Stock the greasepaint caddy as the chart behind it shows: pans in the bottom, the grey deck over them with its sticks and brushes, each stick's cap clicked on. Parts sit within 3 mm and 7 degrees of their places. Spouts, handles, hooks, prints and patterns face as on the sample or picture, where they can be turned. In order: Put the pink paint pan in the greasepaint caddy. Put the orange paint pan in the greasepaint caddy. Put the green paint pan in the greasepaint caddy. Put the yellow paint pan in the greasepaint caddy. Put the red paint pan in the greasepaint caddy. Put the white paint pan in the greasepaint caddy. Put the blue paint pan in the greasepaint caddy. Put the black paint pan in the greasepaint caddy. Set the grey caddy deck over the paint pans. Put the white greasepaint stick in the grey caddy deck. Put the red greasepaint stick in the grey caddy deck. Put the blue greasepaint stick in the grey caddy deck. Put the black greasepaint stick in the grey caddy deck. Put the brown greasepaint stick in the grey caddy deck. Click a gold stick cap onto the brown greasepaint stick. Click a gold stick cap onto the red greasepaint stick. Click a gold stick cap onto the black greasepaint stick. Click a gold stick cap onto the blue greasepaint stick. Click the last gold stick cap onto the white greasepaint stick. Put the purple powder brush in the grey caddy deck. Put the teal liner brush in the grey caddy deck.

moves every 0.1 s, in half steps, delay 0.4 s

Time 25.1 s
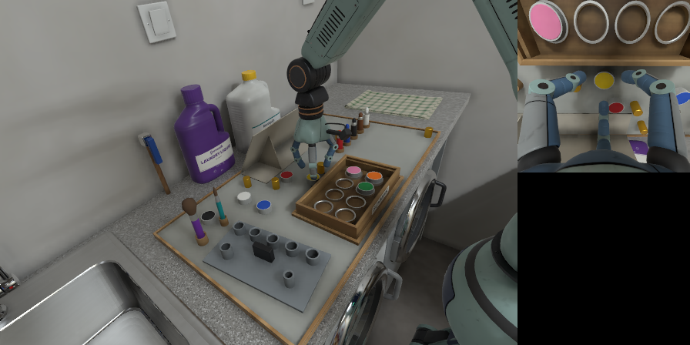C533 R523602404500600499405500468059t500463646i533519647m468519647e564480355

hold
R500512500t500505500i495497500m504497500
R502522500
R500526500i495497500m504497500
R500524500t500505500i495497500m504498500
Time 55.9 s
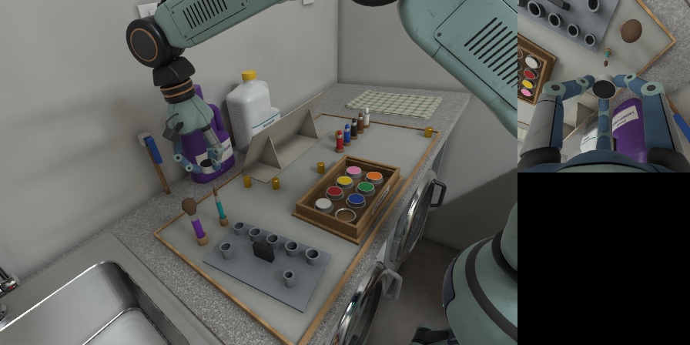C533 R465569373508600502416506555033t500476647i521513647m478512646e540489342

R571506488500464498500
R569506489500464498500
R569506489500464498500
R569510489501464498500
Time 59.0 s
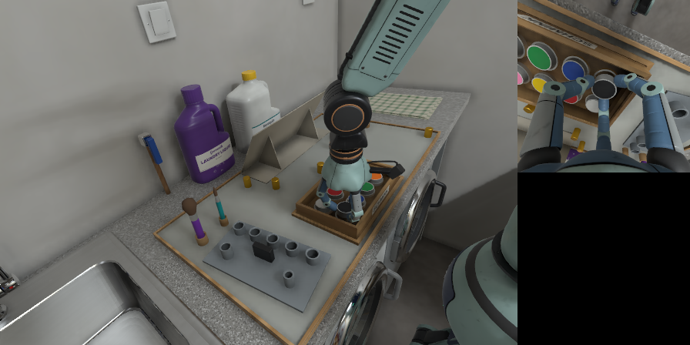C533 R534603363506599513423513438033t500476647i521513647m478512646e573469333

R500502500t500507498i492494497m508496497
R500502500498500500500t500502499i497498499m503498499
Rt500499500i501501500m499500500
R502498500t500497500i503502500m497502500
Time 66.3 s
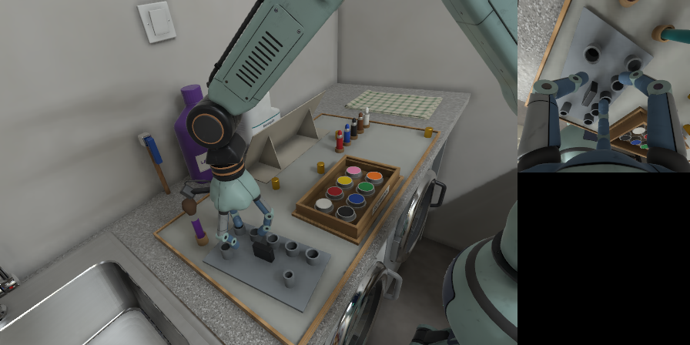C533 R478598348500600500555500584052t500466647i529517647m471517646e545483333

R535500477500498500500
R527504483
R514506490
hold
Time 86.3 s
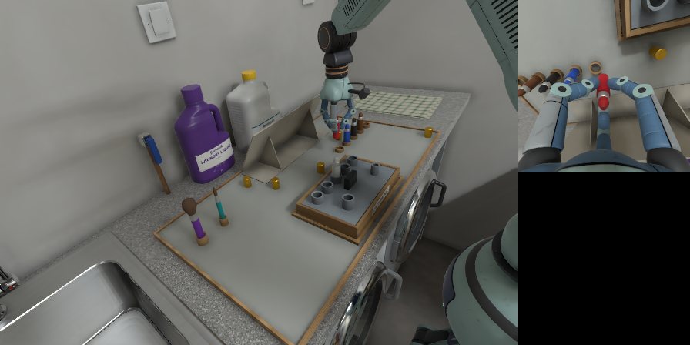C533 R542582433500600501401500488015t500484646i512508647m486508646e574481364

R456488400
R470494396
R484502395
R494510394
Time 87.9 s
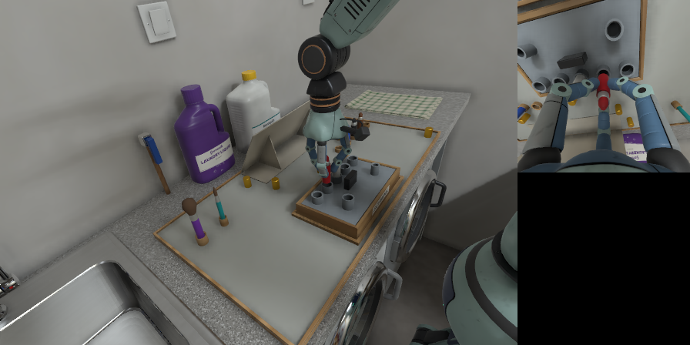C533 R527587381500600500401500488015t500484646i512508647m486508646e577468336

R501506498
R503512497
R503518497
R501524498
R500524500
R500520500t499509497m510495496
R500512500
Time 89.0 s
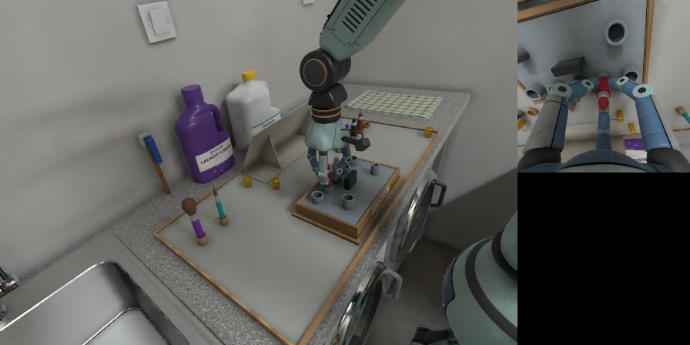C533 R528594380500600500401500488015t500485647i512508647m486508646e574470339

R500502500t500502499i497498498m503499499
Rt500499500i501500500m499501500
Rt500497500i502501500m497501500
R500498500t500495500i504502500m495502500
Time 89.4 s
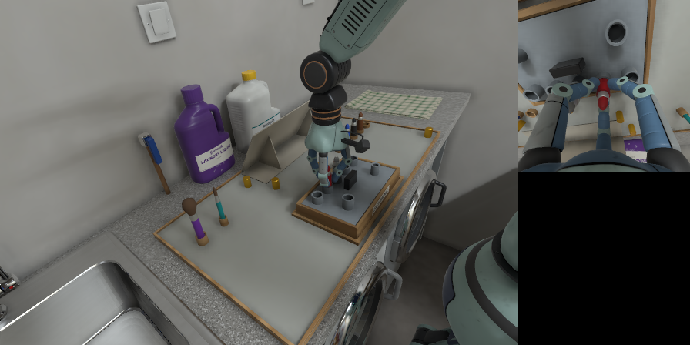C533 R528594380500600500401500488015t500485647i512508647m486508646e574470339

R500486500t500486499i513507499m487507500
R500468500t500489499i511506499m491505500
R500448502t500493500i507504500
R504438507t500499500
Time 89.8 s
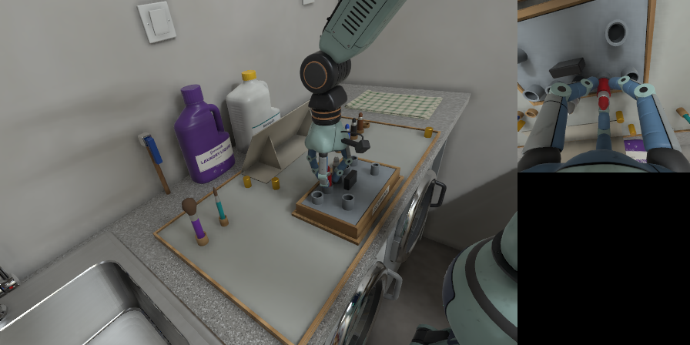C533 R528594380500600500401500488021t500481647i515509647m484510646e574470339

R511444526
R521458550500498500500
R531478575500496498500
R539494589500494498500
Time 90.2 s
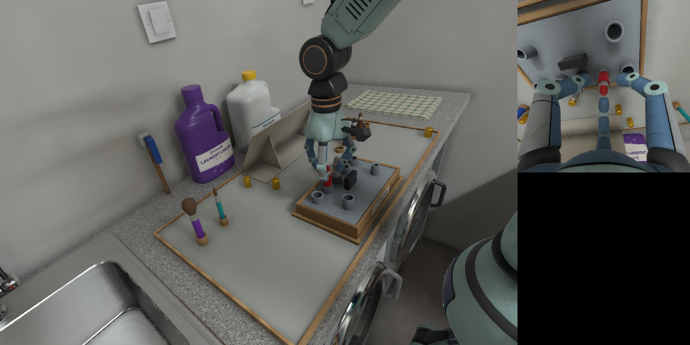C533 R528584381500600500401500488042t500471647i525515646m475515646e579468334

R543502599500494500500
R543502599502494500500
R543504599502492500500
R544506600502492500500
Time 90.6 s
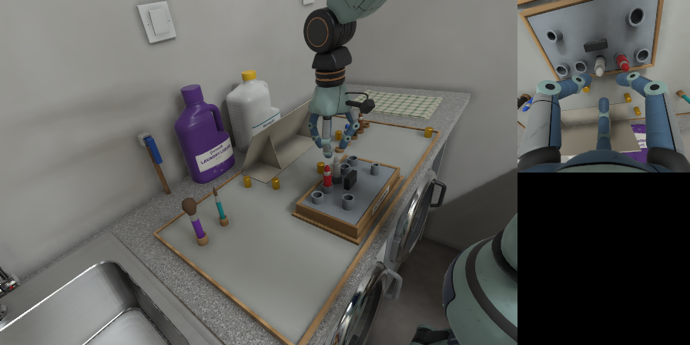C533 R534578395500600499401500485042t500471646i525515647m475515646e579468338

R543508599502492500500
R543510599502494500500
R543512597502494500500
R543518597502494500500
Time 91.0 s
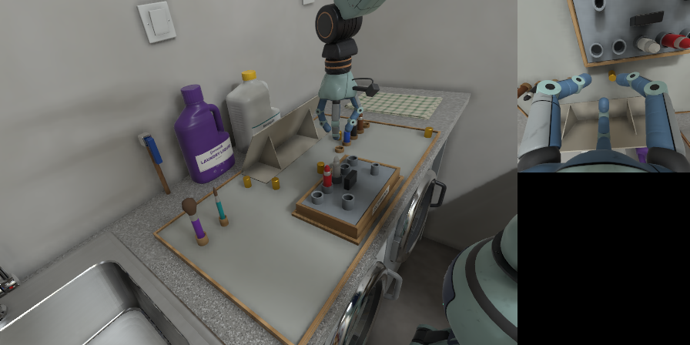C533 R545578420500600499402500479042t500471646i525515647m475515646e578472350

R539526589502494500500
R534534578
R523538552502498500500
R513536528
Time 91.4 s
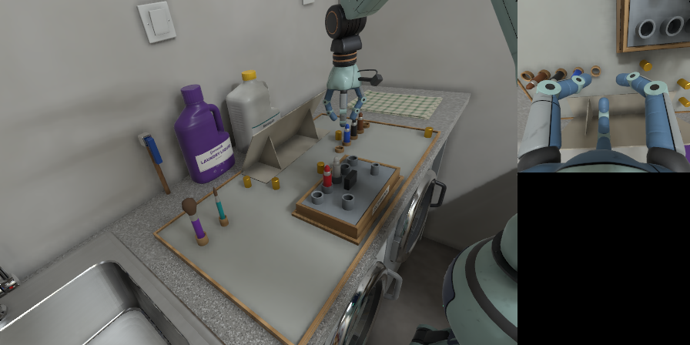C533 R555582441500600500403500474042t500471646i525515647m475515646e577480364

R504522509
R500510502
hold
hold
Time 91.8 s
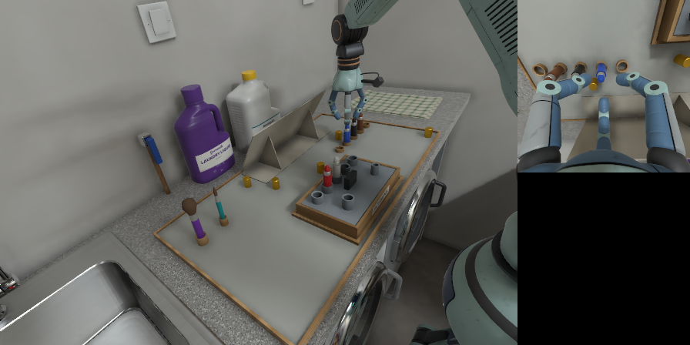C533 R559589450500600500404500473042t500471646i525515647m475515646e578487375

hold
hold
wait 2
R500514500t500505500i496497500m504498500
R498528500
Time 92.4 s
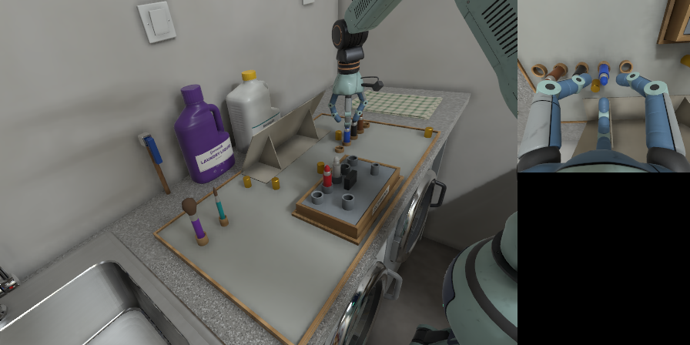C533 R559590451500600500404500473042t500471646i525515647m475515646e578488375

R498542500t500505500i496497500m504498500
R500550500t500505500i495497500m504498500
R500548500t500505500m504498500
R500534500t500505500i495497500m504497500
R500518498t500505500i495497500m504497500
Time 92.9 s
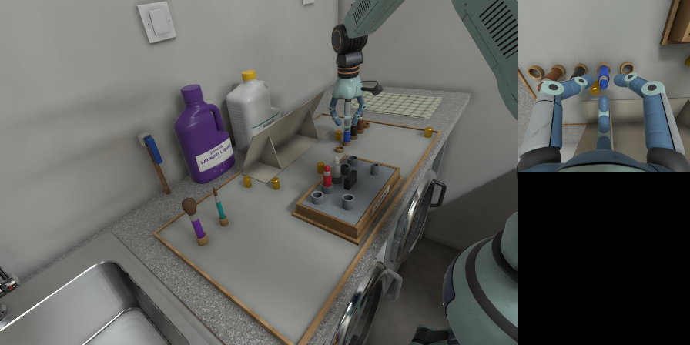C533 R559595451500600500404500473034t500476646i522512647m478513646e577489377

Rt500505500i495497500m504497500
Rt500505500i495497500m504498500
Rt500499500i499500499m504498500
Rm504498500
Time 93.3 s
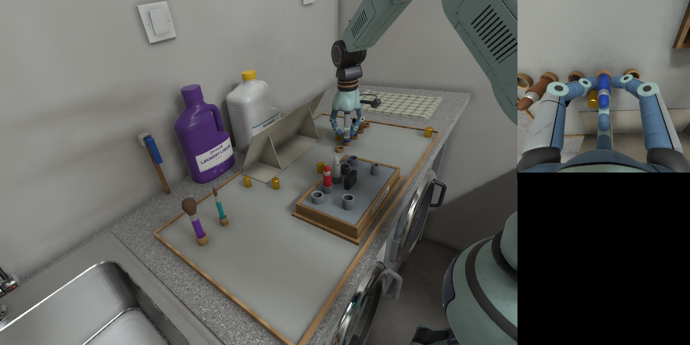C533 R559603451500600500404500473021t500483647i516509647m483510646e576492380

Rt500503499i496497498m502499499
R500498500t500508498i491494497m506497497
R500488500t500509497i489494496m507496496
R500474500i490494495m508496496
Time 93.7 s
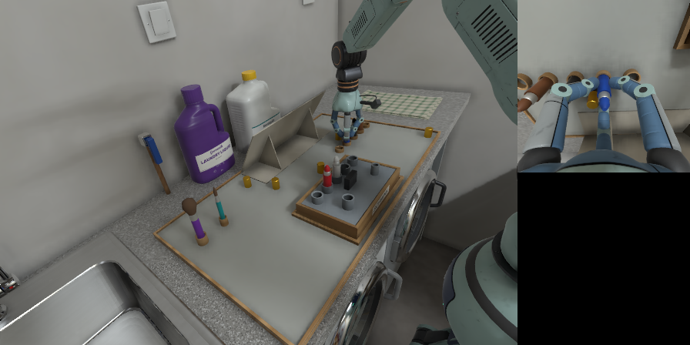C533 R559603451500600500404500473018t500482647i515509647m486508647e576492380

R498456492500498500500
R495444481
R487446456
R479452433498498500500
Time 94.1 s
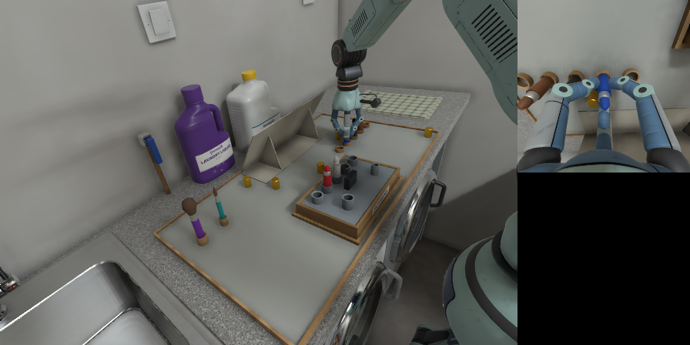C533 R559599450500600500404500473015t500485647i513508647m486508647e576491379

R475462418
R473474410500498500500t500508496i489493494m509495495
R472482406500496500500t500509495i487493493m510495494
R472486404m511494494
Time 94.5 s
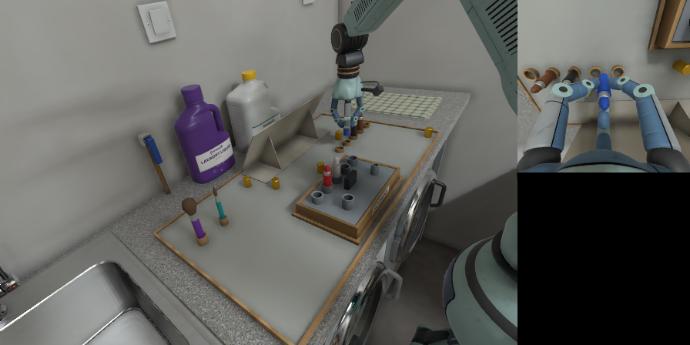C533 R556589442500600500404500471015t500485647i513508647m486508647e577483369

R471492406498498500500t500509496
R471496408498498499500i487492493
R474498414498498499500m511495495
R478502421498498500500
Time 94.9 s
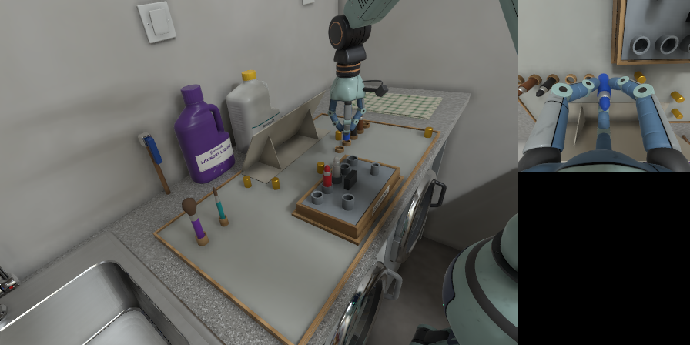C533 R550584421500600501405500469015t500485646i513509647m487508646e578474353

R484512444
R490518467
R495514487t500506498i490494495m508497497
R497506497
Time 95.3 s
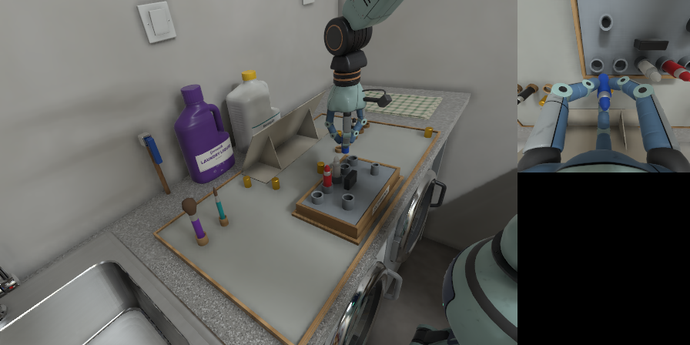C533 R544584401500600501405500468015t500485646i513509647m487508646e580469342

R500502500m508497496
R500502502500498500500t500507497
hold
R500500500
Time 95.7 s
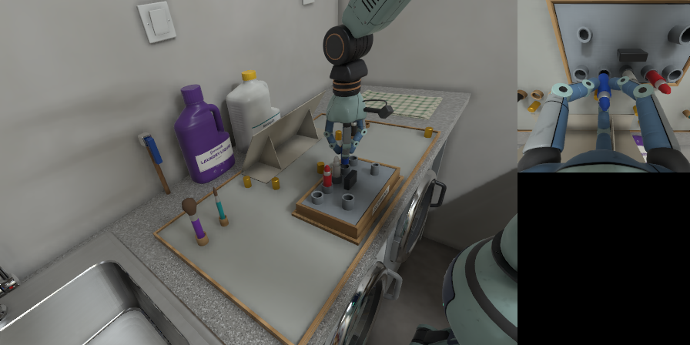C533 R543587398500600500405500468015t500485647i513509647m486508647e579469341

hold
R500506500
R502512500
R502520500
R500524500
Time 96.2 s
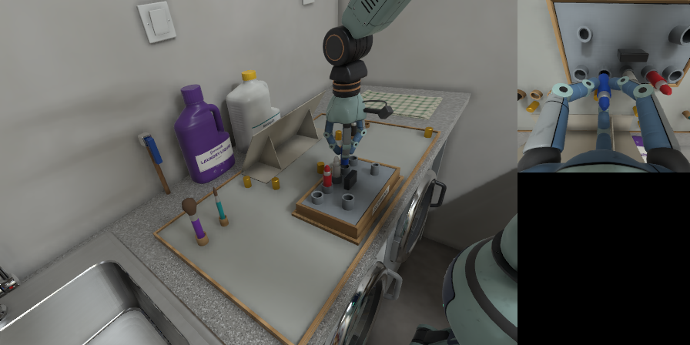C533 R543587398500600500406500467015t500485647i513509647m486508646e579469341

R500524500
R500520500
R500512500
R500504500
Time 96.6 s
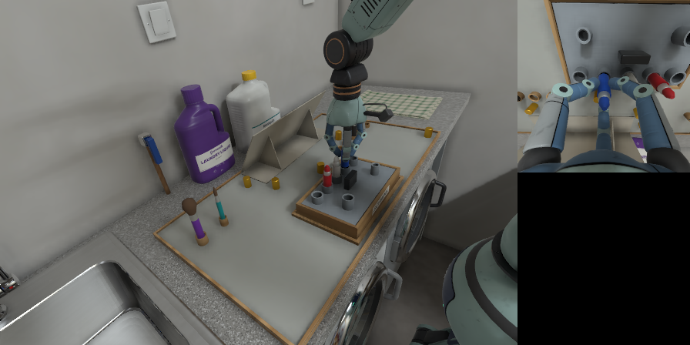C533 R543591398500600500406500467015t500485647i513509647m486508646e578470343

hold
R500500500
Rt499505498i492496496m506498498
Rt500502499i497499499m502499499
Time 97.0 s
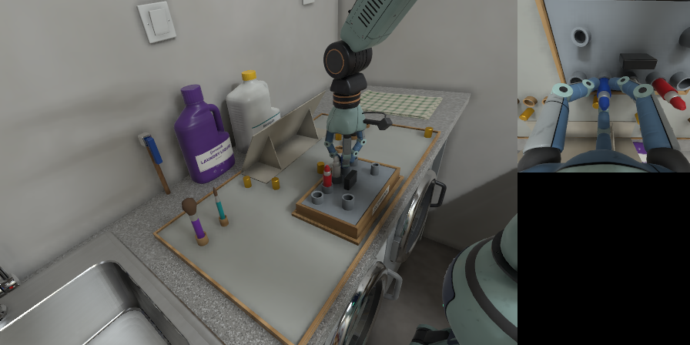C533 R543594398500600500406500467015t500485647i513509647m486508646e577471345

R500502500t500499500i501500500m499501500
R500500500t500497500i503501500m497502500
R500496500t500495500i504502500m496502500
R500484500t500486499i512507499m488507500
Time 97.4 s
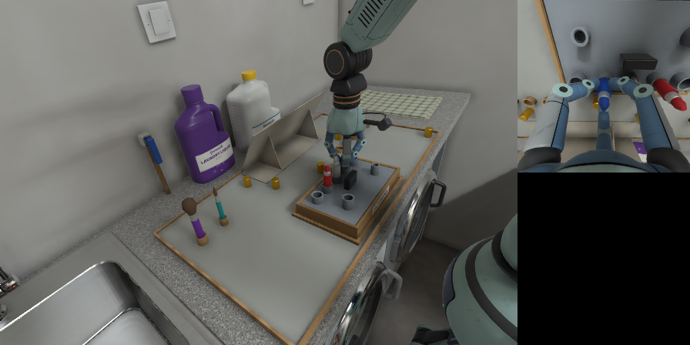C533 R543594398500600500406500467016t500485647i513509647m486508647e577471345

R500470500t500489499i510505499m491505500
R500450502t500493500
R502436508
R511442528500502500500i501500500
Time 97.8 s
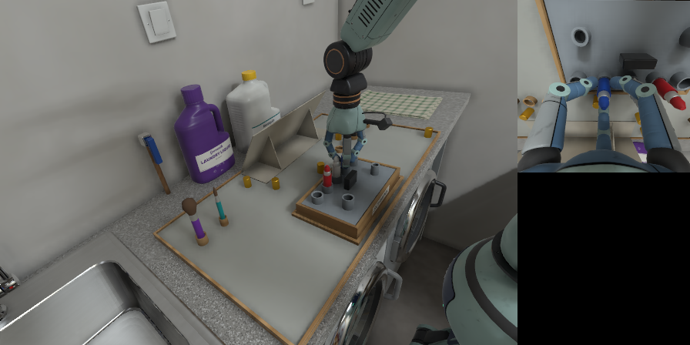C533 R543592398500600500406500467028t500478647i518512647m481511647e577471344

R521460552
R530482579
R536496594500502500500
R540502601
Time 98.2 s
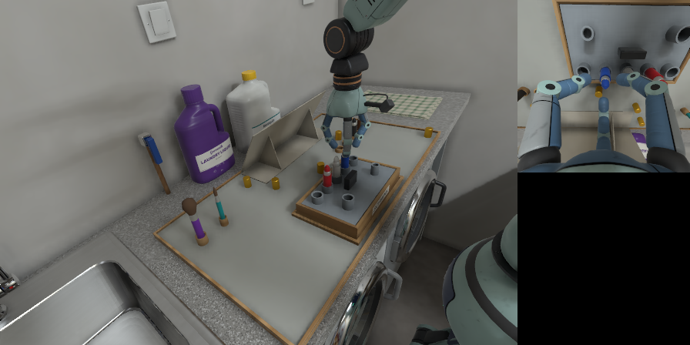C533 R544581400500600500405500467043t500471647i525515646m475515647e581468339

R540504601500502500500
R540506603500504500500
R538508602
R537514600502502500500
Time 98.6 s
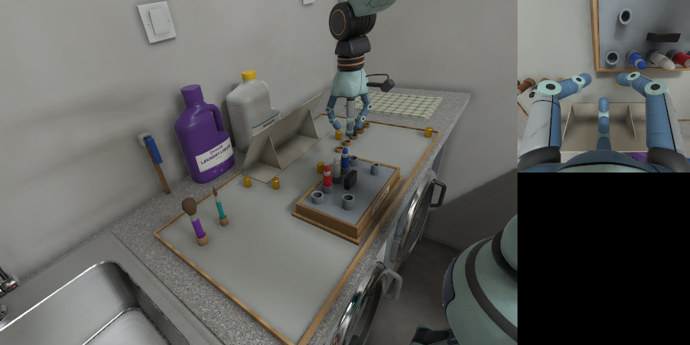C533 R551578419500600500405500469043t500470647i526515646m475515647e580472350

R539518598501502498500
R536526594502502500500
R531534585502502500500
R522538556502502500500
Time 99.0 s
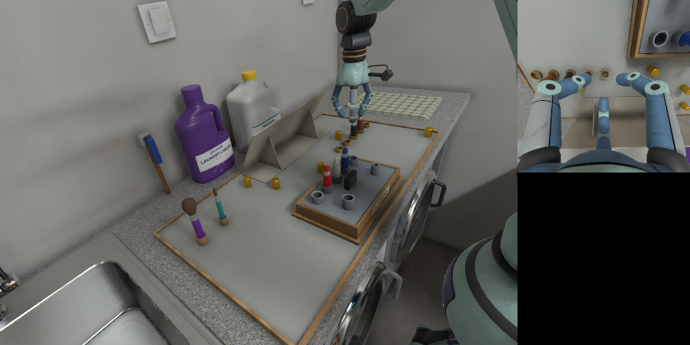C533 R561580444500600499404499471043t500470647i526515646m475515647e580480366

R511536528
R502524510
R500510502
hold
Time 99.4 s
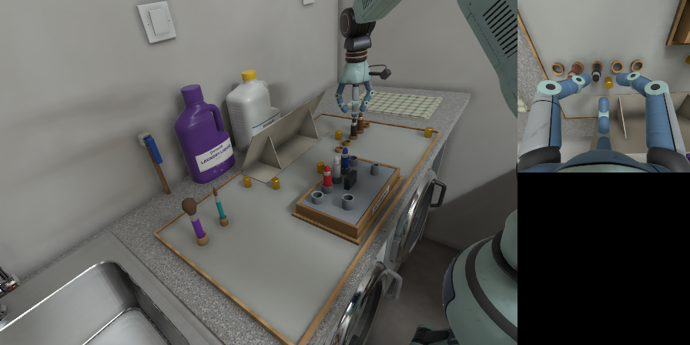C533 R567587459500600499404500472043t500470647i526515646m475515647e581491380

hold
hold
hold
hold
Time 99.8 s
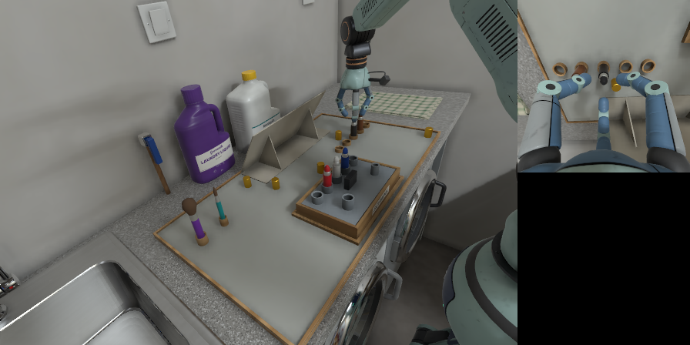C533 R567590460500600500404500472043t500471647i526515646m475515647e581492381

hold
R500514500t500506500i496498500m504498500
R500528500
R498542500t500506500i496498500m504498500
R500550500t500506500i496498500m504497500
R500548500t500506500i496498500m504497500
R500534500t500506500i496498500m504497500
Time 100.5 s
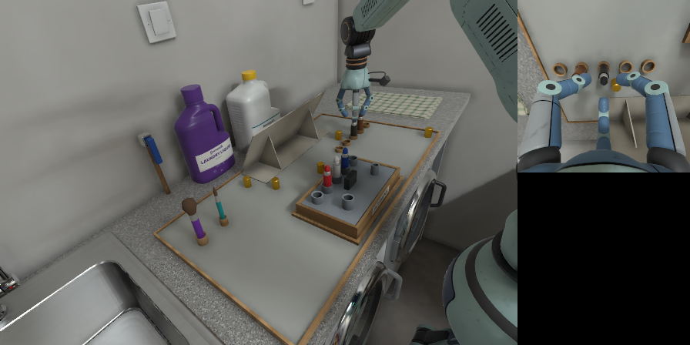C533 R567592460500600500404500472038t500474647i524514646m476514647e581493382

R500516500t500506500i496498500m505498500
R500506500t500506500i496497500m505498500
Rt500506500i496497500m505498500
Rt500501499i499499500m505497500
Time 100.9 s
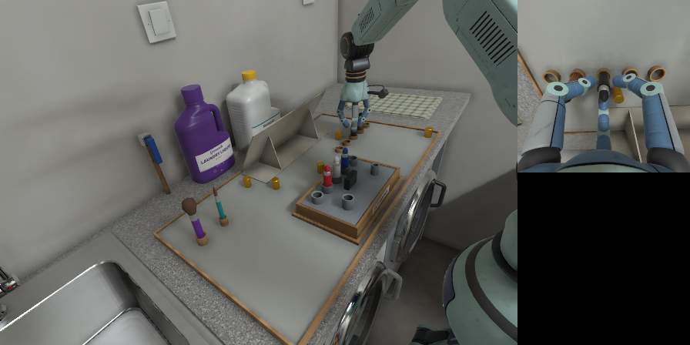C533 R567602460500600500404500472026t500481647i519512646m481511647e580497385

Rt500503498i499499499m501499499
Rt500506497i494496497m505497497
R500498498t500509496i491495495m508495495
R500488500t500508497i491495496
